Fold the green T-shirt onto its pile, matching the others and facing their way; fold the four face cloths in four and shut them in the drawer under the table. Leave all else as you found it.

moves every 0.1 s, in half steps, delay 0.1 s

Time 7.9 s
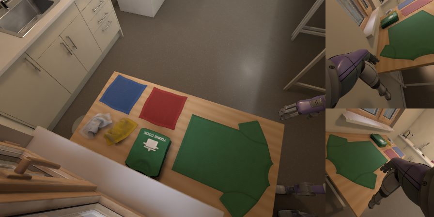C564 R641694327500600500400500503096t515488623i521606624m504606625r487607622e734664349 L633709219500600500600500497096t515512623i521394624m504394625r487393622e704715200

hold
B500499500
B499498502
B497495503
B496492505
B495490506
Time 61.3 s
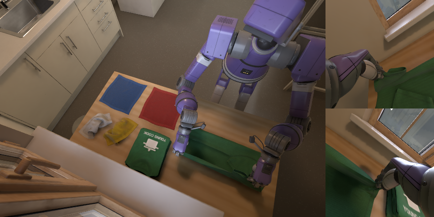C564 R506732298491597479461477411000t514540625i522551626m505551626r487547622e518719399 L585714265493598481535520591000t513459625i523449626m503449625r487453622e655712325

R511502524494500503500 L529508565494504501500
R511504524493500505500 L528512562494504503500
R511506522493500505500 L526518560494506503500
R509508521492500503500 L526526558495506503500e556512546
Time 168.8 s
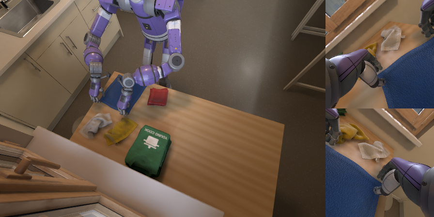C564 R376742393500600500459500409031t515524625i521570626m504570626r487569622e361701486 L420741370500600500549500587030t515476624i521431625m504431625r488430622e504691417

R500520500 L500520500
R500520500e500502502 L500518500
R500512500 L500512500
hold
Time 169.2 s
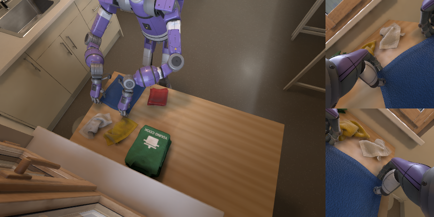C564 R376745393501600500459500409031t515524625i521570626m504570626r487569622e361702487 L420745370500600500549500587029t515476624i521431625m504431625r488430622e503692417

L500504500
Ri501500499m500499499
Rt500504500i501495500m500496500r500497500 Lt501497500i500503500m500502500r500503500
R499506504t500506500i500494500m500495500r500495500 L502504502t501495500i500505500m500504500r500505500
R501506506m500495500r500495500 L503504505i500505500m500504500r500505500
R501506506t500506500i500494500m500495500r500495500 L503504506t500495500i500506500m500504500r500505500
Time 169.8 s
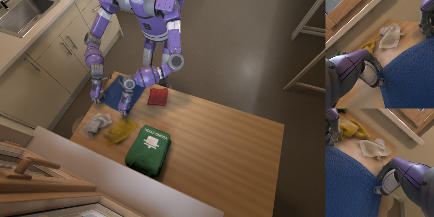C564 R376745393501600500459500409024t515526625i521565626m504566625r487566622e361702487 L420745370500600500549500587024t515473624i521434626m504433625r488434622e504693418

R503506506t500506500i500494500m500495500r500495500 L503504506t500496500i500506500m500504500r500505500
R503506506t500506500i500494500m500495500r500495500 L505504507t500496500i500506500m500504500r500505500
R501506506t500507500i500493500m500495500r500495500 L505504507t500496500i500506499m500504500r500505500
R501506506t500507500i500493500m500495500r500495500 L505504505t500497500i500506499m500504500r500505500
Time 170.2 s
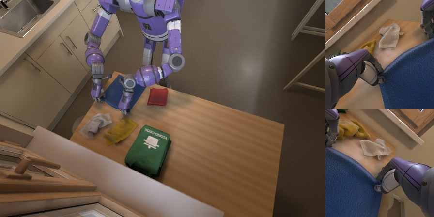C564 R377745394501600500459500409012t515532625i521559626m504560625r487560622e361702488 L421745372500600500549500587012t515467624i521441626m504439625r488440622e505693418

R501506508t500508499i500492499m500494500r500494500 L503504505t500497501i500506500m500504501r500506500
Rt500509499i500490498m500494500r500494500 Lt500497500m500504500r500506500
Rt500504499i500496499m500493499r500494500 L502504502t500496500i500506500m500504500r500506500
Rt500502499m500494499r500494500 Lt500494500i500507499m500505500r500506500
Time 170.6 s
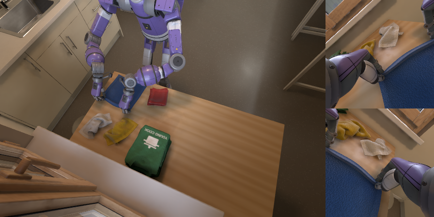C564 R377745395501600500459500409002t515536626i522554627m504554626r487552622e361702489 L422745372500600500549500587004t515464625i521446626m504443625r488447622e506693418

Rm500493499 Li500508498m500505500r500505500
Rt501515496i499491497m500497498 Lt500498499i500504499m500506500
Rt503532487i498482492m501494495 Lm500506500
Rt506546475i497474486m501489492 Lm500507499
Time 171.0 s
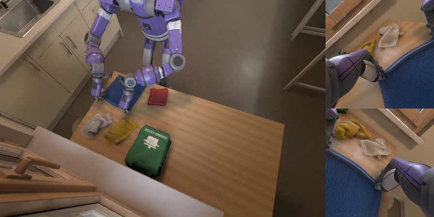C564 R377745395501600500459500409001t515535626i521551626m504550626r487548622e361702489 L422745372500600499549500587002t515464626i522447626m504447626r487453622e506693418

Rt507548471i497471484m501487492 Lt502478493i498513495m500505497
Ri497470484 Lt504461483i497521490m501508494
R500492502500502502500 L502492502500500500500t507450471i497529484m501512491
R503472505498502502500 L503472505498500502500m501512492
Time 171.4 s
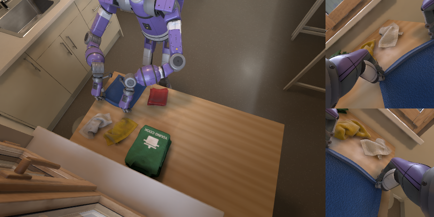C564 R377745396501600500459500409000t515538625i521553626m505551625r487547622e361702489 L422745373500600500549500587000t516463625i522448626m504450625r487453622e506693418

R505458509495500503500 L505458509497500504500
R508456515495500503500 L508456515495500503500e521482493
R511460522496500501500 L511458522496500501500m500514492
R513462524496500501500 L513462526496500501500
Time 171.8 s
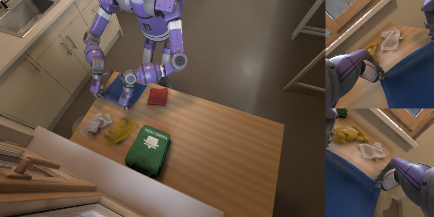C564 R378737398499600497458497409000t516538625i522553626m505551625r487547622e358701491 L423737375498600497549504587000t516462625i521447626m505449625r487453622e510690417

R514468530496500501500 L516468528498500502500t506453471
R517470535496500501500 L520470533498500502500i496531483
R521474539498500502500e485496518 L519474537496500501500
R521478539498500502500 L521480539496500501500
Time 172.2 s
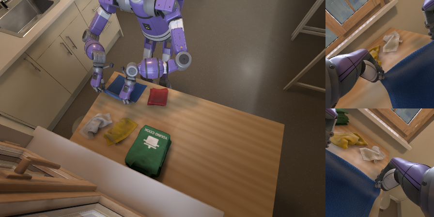C564 R382729405497600493458493409000t516538625i522553626m505551625r487547622e356701494 L426729382496600494549507587000t516462625i522447626m504450625r487453622e516689417

R523484541496500501500 L522486543498500502500
R523490541496500501500 L522488543498500502500
R522496543498500502500 L524494544496500501500
R522500545498500502500 L522500543495500503500
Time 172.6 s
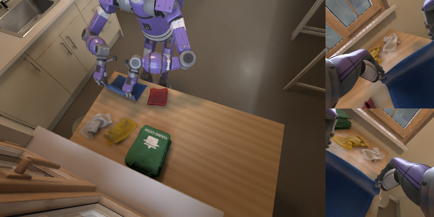C564 R387726414496599490458489410000t516538625i522553626m505551625r487547622e354702500 L431726391495599491549510587000t516462625i522447626m504450625r487453622e522690420

R524506544496500501500 L522506543e527504512
R523510541496500501500 L522512543498500502500e524504513
R521516541498498502500 L523518541496500501500e524508515
R519520537498498502500 L519522537496500501500
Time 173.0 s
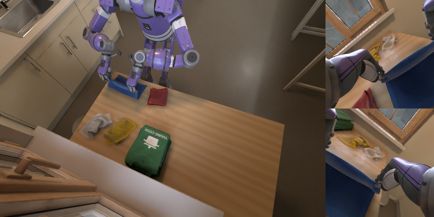C564 R391727422495599487458486410000t516538625i522553626m506551625r487547622e354704504 L435727399493599488549513586000t516462625i522447626m504450625r487453622e526691422

R518526533496500501500 L516526532498500502500
R516530530495500503500 L516528530498500502500
R513534526e503508525 L515534526496500501500
R511536520498500502500e503506523 L511536520496500501500
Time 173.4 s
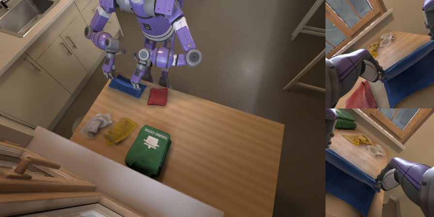C564 R395733430493598484459483410000t516538625i522553626m506552625r487547622e355707512 L440733407491599485548517586000t516462625i522447626m504450625r487453622e532695427

R508538513496500501500e505508525 L506540515496500501500
R505540509496500501500e507510523 L503540508495500503500
R503530506498500502500e504506515 L503528505
L502510502
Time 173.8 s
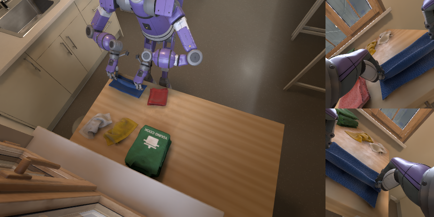C564 R396742433492598482459480411000t516538625i522553626m506552625r487547622e356708517 L441742410490598482548520585000t516462625i522447626m504450625r487453622e534698431

hold
L500502500
Rt506546472
Rt504537480i497477489m499493495r500505501 Lt504462479i497523488m500506495r499495501
Rt501509495i499502499m498511500r499519502 Lt500491495i499498499m500487500r498479502
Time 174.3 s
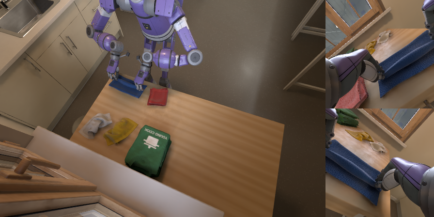C564 R396742433492598482459480411000t516538625i522553626m505552625r487548622e356708517 L441742410490598482548521585000t516462625i522447626m504450625r487453622e534698431

Rt500479500i499525500m499527500r499533501 Lt499521500i499475500m500469501r499470502
Rt500469500i499529499r500531499 Lt499531500i500471499m501474501r501473500
Rt500465500i499527498m500519500r501518498 Lt499532500i499473498m501481500r502487498
Rt500483499i500512498m500510500r501507498 Lt500515499i500489498m500491499r501491497
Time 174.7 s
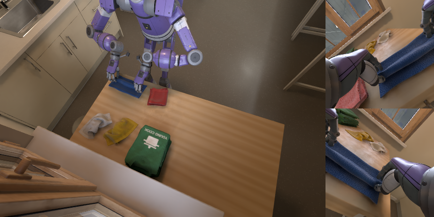C564 R396742433492598482459480411046t515517625i521578626m504577625r486581623e356708517 L441742410490598482548521585045t515483625i521422626m504423625r487422624e534698431

Rt500496500i500503500 Lt500504500i500497500
Rt500502500 Lm500498500
Rt500503500 Li500501500r500498500
Lt500499500i500501500
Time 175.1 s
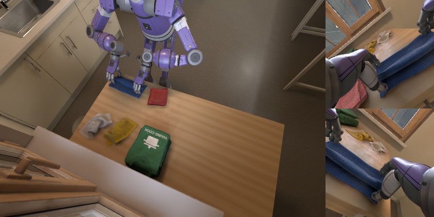C564 R396742433492598482459480411061t515508624i521585626m504584625r487585621e356708517 L441742410490598482548521585060t515491624i521415626m504416625r487416621e534698431

R498500500502500498500 L498500500502500498500
R498498498506500497500 L498498500506500497500
R500496498509500495500 L500496498509500495500
R502496500509500495500 L500494498509500493500
R500496502511500495500 L500494500511500493500
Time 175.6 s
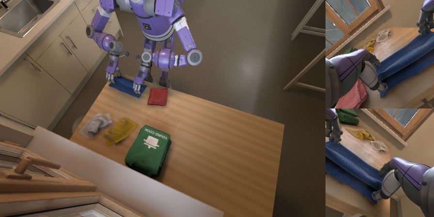C564 R397742433494599486459485410060t515509624i521584626m504584625r487585621e356708515 L441742410493599487548515586059t515491624i521416626m504416625r487415621e532697429

R500494502511500495500 L500494502511500495500
R500490500511500495500 L502492502509500495500
R502488500511500495500 L502490502509500495500
R502488502511500495500 L500488502509500493500
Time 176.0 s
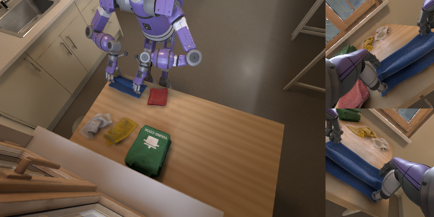C564 R397740434497600494459494409060t515509624i521584626m504584625r487585621e356707512 L441740411497600494549507587059t515491624i521416626m504416625r487415621e531696427

R500486502509500495500 L502484500509500493500
R500480502506500497500 L502480502506502497500
R501476504 L501474504
R503464506 L503466506
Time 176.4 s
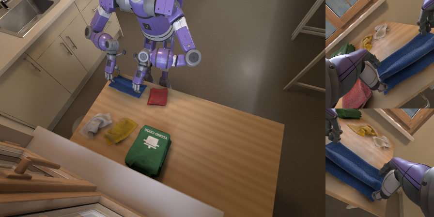C564 R397736434500600500459500409060t515509624i521584626m504584625r487585621e355706509 L442736412500600500550500587059t515491624i521416626m504416625r487415621e530694425

R503454506 L505454507e498480486
R503464505 L503464505
R502484502 L502484502
R500498500 L500498500
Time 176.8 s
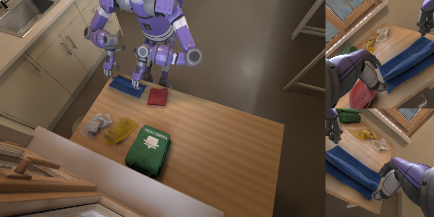C564 R398729436500600500458500409060t515509624i521584626m504584625r487585621e355705507 L442729413500600500550501587059t515491624i521416626m504416625r487415621e530691423

hold
Rt500502501m500499500r500499500 Lt500499500i500501500m500501500r500501500
R497504494t500507501i500494500m500493500r500493500 L497504494502498498500t500493500i500506500m500507500r500507500
R494510485502500498500t500512500i500489500m500488500r500488500 L490510486t500488500i500512500m500512500r500512500
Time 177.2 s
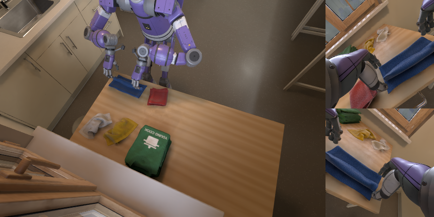C564 R397729435500600500458500409056t515512625i521583626m504582626r487583621e355705506 L442729412500600500549500587056t515489624i521418626m504418625r487417622e529691423

R491512481i500489500m500488500r500488500 L486514484502500498500t500488500i500512500m500512500r500512500
R489514480502502498500t500510500i500488500m500487500r500488500 L486514484502500498500t500490500i500512500m500512500r500512500
R491514481502502498500t500510500i500486500m500487500r500488500 L486512484502500498500t500490500i500513500m500512500r500512500
R491514481t500510500i500487500m500489500r500488500 L486514482504500499500t500490500i500512500m500511500r500512500
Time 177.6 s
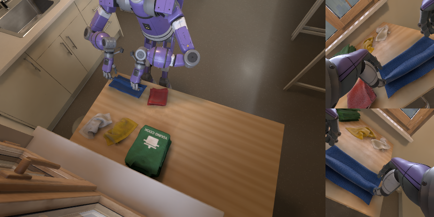C564 R395732431502600502458503409026t515525625i521567626m504565626r487567622e355705505 L439732409502600502549497587025t515475625i521434626m504434625r487434622e526692422

R490512483502500500500t500510499i500492499r500495500e497494492 L486514482t500490500i500507500m500505500r500505500
R491512481504500499500t500506498i500494498m500497499r500496500 L486512482502498500500t500496500i500503500m500504500r500504500
R491514481t500499500i500499500r500499500 L486512484502498498500t500498500i500502500m500501500
R491514481502502498500t500501500i500501500 L488512484t500494498i500505498m500503499
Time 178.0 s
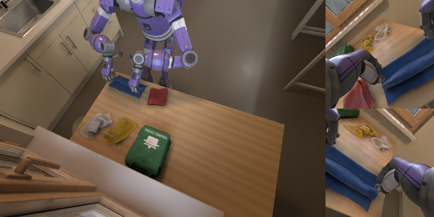C564 R393735427502600505458505410010t515533623i521558625m504558625r487559622e355705503 L436735405503600505548495587010t515467625i521441626m504441625r487441622e523693422

R490512483t501512496i500493497m500496498r500499500 L488514484502500498500t500498500i500500499m500501500
R490512483502500498500t503527489i500485494m501492497 L488514482
R494514487t503527487i499484493m501491496 L490512486502500500500
R497514494t499489504i500506502m500504502 L495512495i500499501
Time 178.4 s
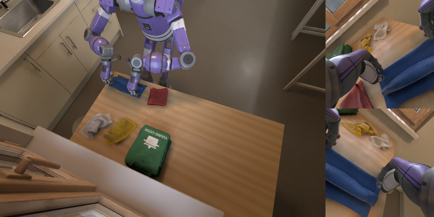C564 R391738423504600506457507410000t515546620i521553623m505552622r487559622e356705502 L434738402503600506548493587007t515465625i521442625m504442625r487441622e520694421

R500512500t499488504 L500514500
R500512500t500490504i501505502 L502514500
R500514500 L500514500
R500514500t500500501i500500501 L500514500
